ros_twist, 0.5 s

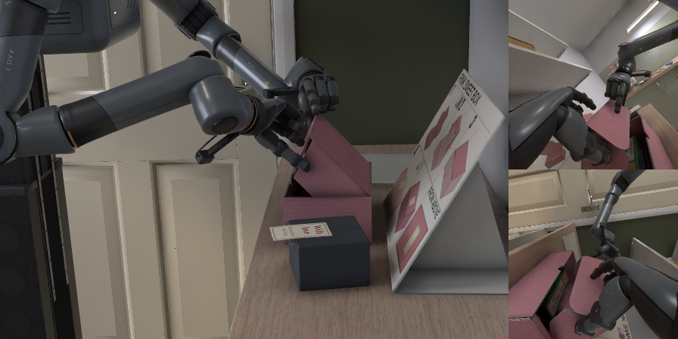R 447 -102 158, 72 23 -66, -4 96 29, 54, tips 17 -1 124, 28 94 125, 6 44 75, -13 41 67. L 474 35 176, 14 -73 -67, -14 66 -74, 52, tips 17 0 124, 28 -93 125, 6 -44 75, -13 -40 67. Base. Camera 494 -1452 506, -9 96 -27, 100 8 -5

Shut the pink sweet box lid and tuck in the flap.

right_twist: {linear: {x: -0.021, y: 0.001, z: -0.055}, angular: {x: -0.08, y: -0.20, z: 0.01}}
right_gripper: {position: 0.032}
right_thumb: {thumb_x: -0.001, thumb_y: 0.012, thumb_z: 0.001}
right_index: {index_x: 0.000, index_y: -0.011, index_z: 0.001}
right_middle: {middle_x: 0.000, middle_y: 0.000, middle_z: -0.008}
right_ring: {ring_x: 0.000, ring_y: 0.000, ring_z: -0.008}
left_twist: {linear: {x: -0.020, y: -0.009, z: -0.061}, angular: {x: 0.34, y: -0.07, z: 0.03}}
left_gripper: {position: 0.061}
left_thumb: {thumb_x: -0.001, thumb_y: 0.018, thumb_z: 0.000}
left_index: {index_x: 0.000, index_y: -0.013, index_z: 0.000}
left_middle: {middle_x: 0.000, middle_y: 0.000, middle_z: 0.000}
left_ring: {ring_x: 0.000, ring_y: 0.000, ring_z: 0.000}
cmd_vel: {linear: {x: 0.000, y: 0.000}, angular: {z: 0.000}}
